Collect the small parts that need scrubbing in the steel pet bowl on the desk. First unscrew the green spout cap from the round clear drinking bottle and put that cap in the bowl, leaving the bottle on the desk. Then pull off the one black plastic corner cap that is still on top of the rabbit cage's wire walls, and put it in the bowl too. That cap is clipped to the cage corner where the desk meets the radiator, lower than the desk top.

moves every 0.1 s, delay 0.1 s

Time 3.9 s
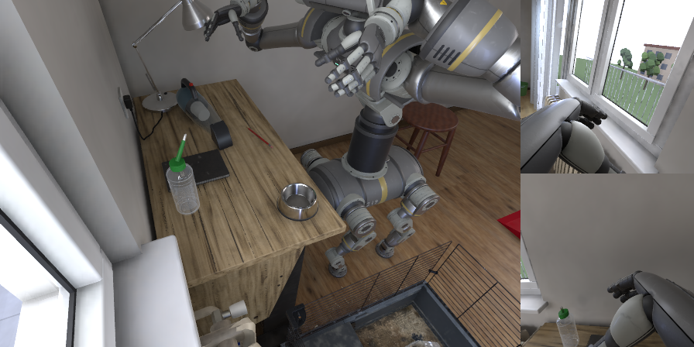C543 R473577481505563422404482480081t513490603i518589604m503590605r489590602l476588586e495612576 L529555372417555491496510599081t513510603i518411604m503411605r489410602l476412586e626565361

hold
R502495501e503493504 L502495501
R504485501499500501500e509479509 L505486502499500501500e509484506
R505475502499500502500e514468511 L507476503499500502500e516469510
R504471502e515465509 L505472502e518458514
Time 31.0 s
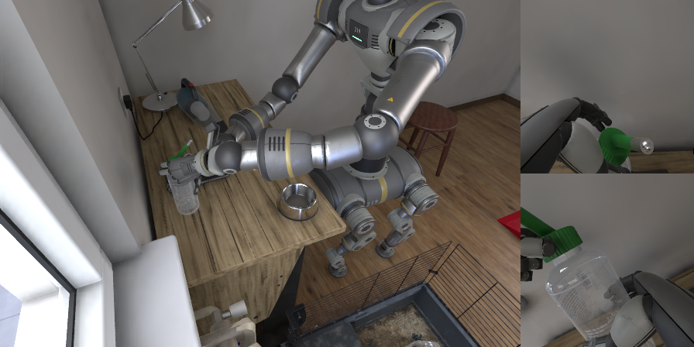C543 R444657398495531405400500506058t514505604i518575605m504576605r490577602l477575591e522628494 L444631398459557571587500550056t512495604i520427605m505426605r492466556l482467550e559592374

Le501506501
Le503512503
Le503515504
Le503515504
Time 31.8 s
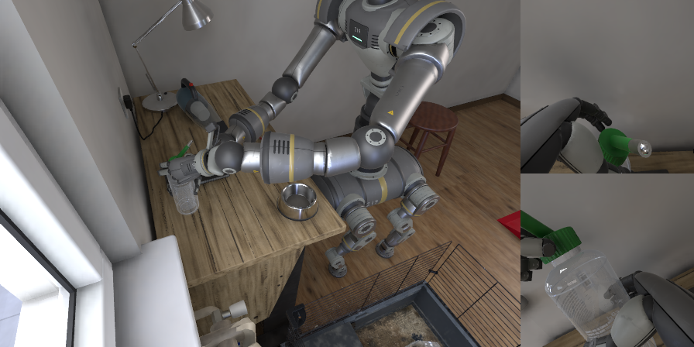C543 R444657398495531405400500506058t513505604i518575605m504576605r490577602l478576591e522628493 L444631398459557571587500550054t513495604i520428605m505427605r492466556l482467550e560602377

L498499501t500495500i500505500m500505500
L498499501500499500500t500495500i500505500m500505500
L499500500t500495500i500505500m500505500
L499500499t500496500i500505500m500505500
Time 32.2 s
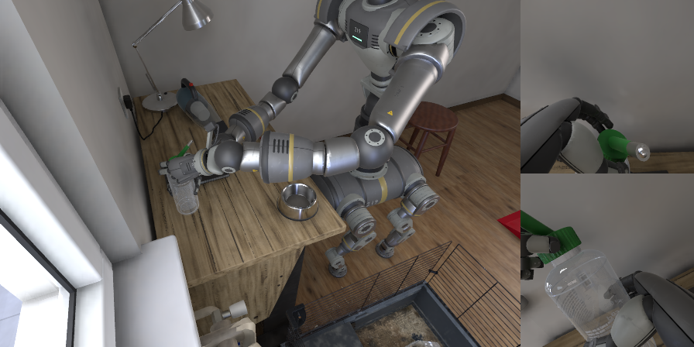C543 R444657398495531405400500506058t513505604i518575605m504576605r490577602l478576591e522628493 L443630399459557571586500551043t512489604i520434605m505434605r492466556l482467550e560601377

L499501499t500501500i500505500m500505500
L498500499i500505500m500505500
L499500499500499500500i500505500m500505500
Li500505500m500505500
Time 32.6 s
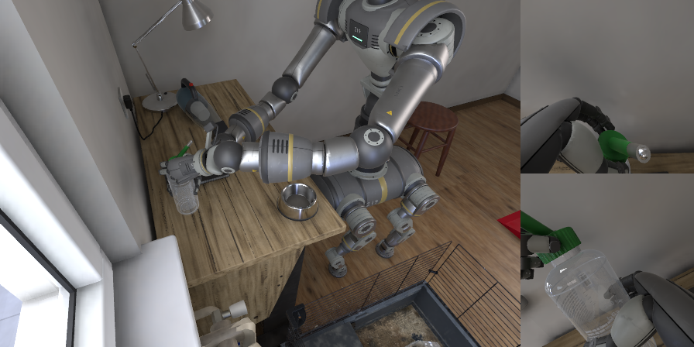C543 R444657398495531405400500506058t513505604i518575605m504576605r490577602l478576591e522628493 L442630398458557571586500551039t513491605i520440605m505440605r492466556l482467550e560601378

L500500500i500505500m500505500
Lt500498500i500501500m500501500
L500501500500497500500t501488499i500503499m500503499r500500499l500500499
L501501500500493500500t501480497i499506498m500506497r500500497l500500498e505499496
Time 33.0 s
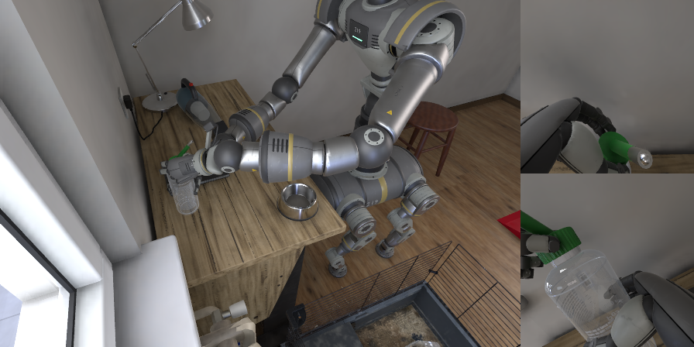C543 R444657398495531405400500506058t513505604i518575605m504576605r490577602l478576591e522628493 L442630398457557570585500553037t513491604i520442605m505442606r492466556l482467550e560601377

L501500500500490500500t502476496i499510497m500509496l501500498
L501500501500490500500m500510496l501500498
L501500501500488500500t502477496i499511497m500512496r500500498l501500498
L502500501500485500500r500500498
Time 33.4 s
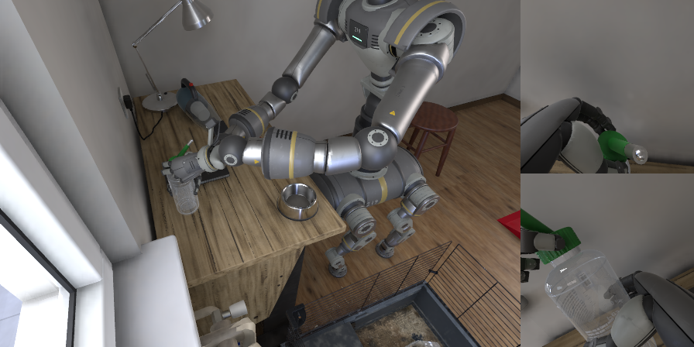C543 R444657398495531405400500506058t513505604i518575605m504576605r490577602l478576591e522628494 L443630398447557562576500565034t513489604i520443605m506442605r492466553l483467548e562602376

L502500501500480500500i498511497r500500498l500500498
L502501501500475500500
L502501502500471500500r500500498l500500498e496528522
L502501502500464500500
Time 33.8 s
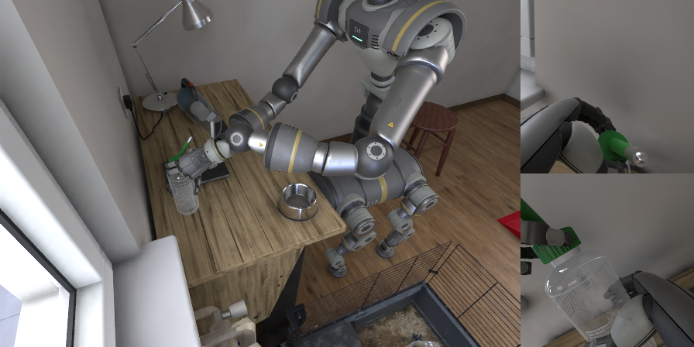C543 R444657398495531405400500506058t513505604i518575605m504576605r490578602l478576591e522628494 L443630399429557542551500586034t512489604i520443605m506442605r492467551l482467546e563613383

L502501503500458500500
L502501505500458500500m499511496r500499498l500499499e470514543
L501501505499461499500e466502541
L501501505499467499500e467494535
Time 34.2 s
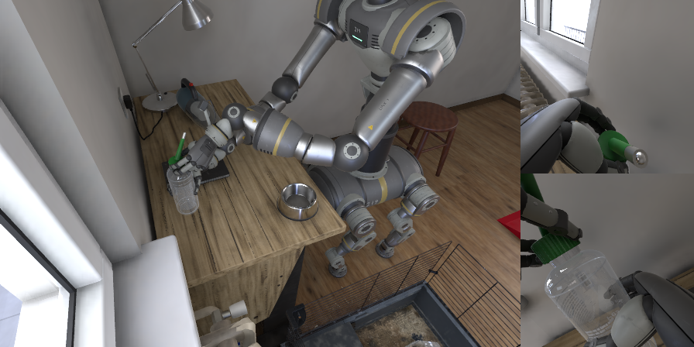C543 R444657398495531405400500506058t512505604i518575605m504576605r490578602l478576591e522628493 L444630398418557496495500600034t513489604i520443605m506442605r492466549l482466544e552620399

L500500505500474499500e473492529
Rt503553480l499499500 L500498503500485500500r500499499l500499499e483493518
L500496501
L500492500
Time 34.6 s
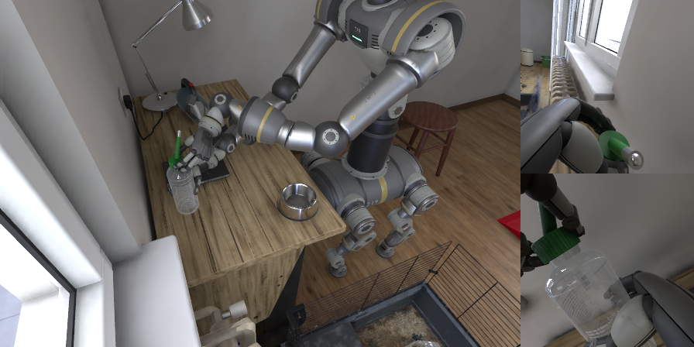C543 R444657398495531405400500506058t513505604i518575605m504576605r490577602l477576591e522628494 L444629399421557476470500595034t513489604i520443605m506442605r492465548l482465543e545617407

L499489500
L499487500500502499500r499499499
L500486499500505499500
L500488498500507500500
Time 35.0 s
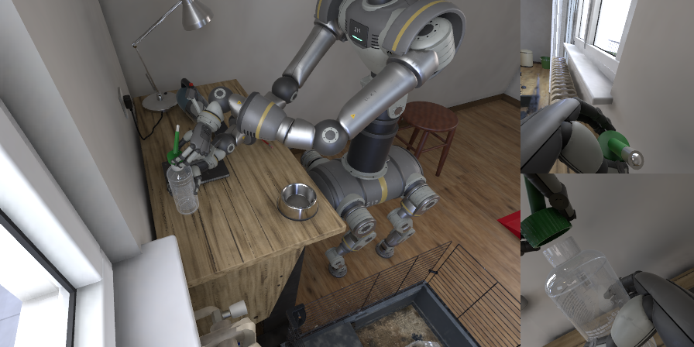C543 R444657398495531405400500506058t513505604i518575605m504576605r490577602l477576591e522628493 L444624399421557478474500596034t513489604i520443605m505442605r491464547l482465543e545616405

L500492499500507500500
L500496500500505500500
hold
hold
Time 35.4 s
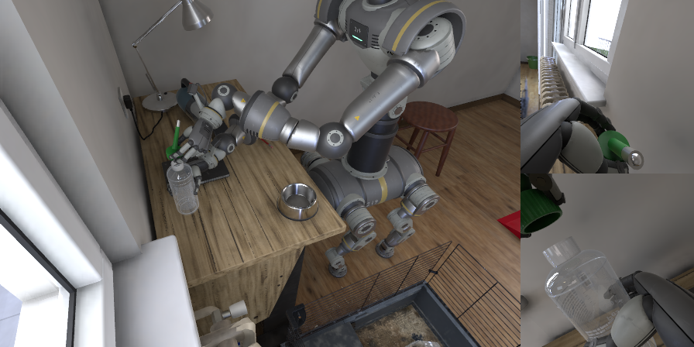C543 R444657398495531405400500506058t513505604i518575605m504576605r490577602l477576591e522628493 L444621399420557484480500598034t513489604i520443605m506442605r491464547l482465543e547616403

hold
Rt501532494i499482499m501490499r501494500 L504496500498502501500
Rt500503500i500498500m500499500r500499500 L510492500495506501500
Rt500499500i500501500m500501500r500501500l500501500 L522489501489513500500e525504471
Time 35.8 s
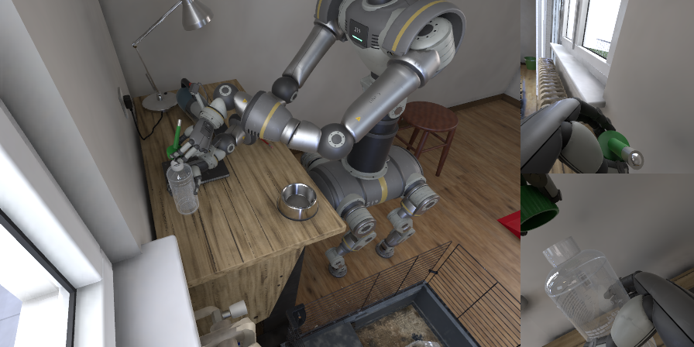C543 R444657398495531405400500506060t514504604i518576605m504577605r490578602l477576591e522628493 L446620399419556485484503599034t513489604i520443605m505442605r491464547l482465543e549617400

L533488502485519500500e538503459
Rt499501500m500501500r500501500l500502499 L545495502483526498500e554501451
R500500500500499500500i500500501r500501500l500502499 L553504503483530495500e566495448
Rt499499499i500503500m500504500r500505500l500504498 L557517503485532491500e571486450
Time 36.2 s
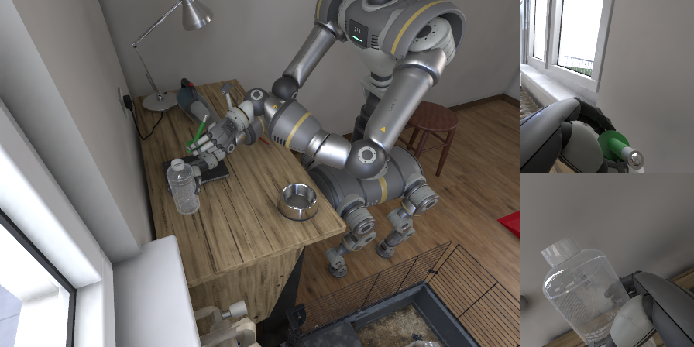C543 R444657398495531405400500505066t513500604i518578605m504579605r490580602l477577591e521628494 L464618400418557501519526595034t513489604i520443605m505442605r491464547l482465543e570617380

Rt499497499i500507500m500508500r500507500l500505498 L556527502489532487500e570477456
Rt499492500i499510499m500511500r500508500l500506497 L556532501492531484500e565469463
Rt499491500i499510498m500508500r500506500l499507497 L556532501493529482500e558463471
R500500501500499500500t500492500i499505499r500504500l499506497 L556531501494526480500e550461478
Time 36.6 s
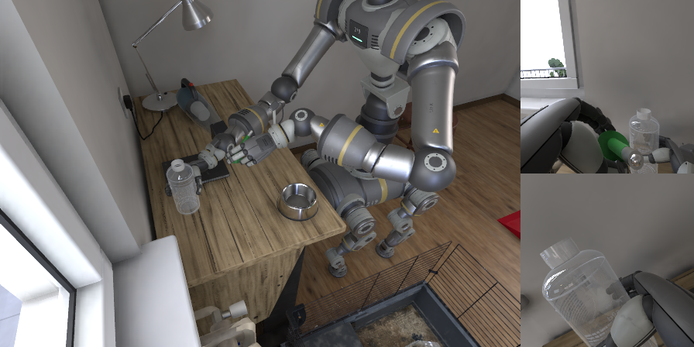C543 R444657398496531405400500505081t512493604i518589604m504589605r490588602l477584588e521628494 L489631402438575524563529571034t513489604i520443605m505442605r491464547l482465543e597605364

R500498503 L556531501494523479500e543462485
R500496509500501500500i501500500 L556532501494521480500e537467490
R501492515500502500500i500499500 L555531501495518481500
R501489526m500499500 L551530501497515482500
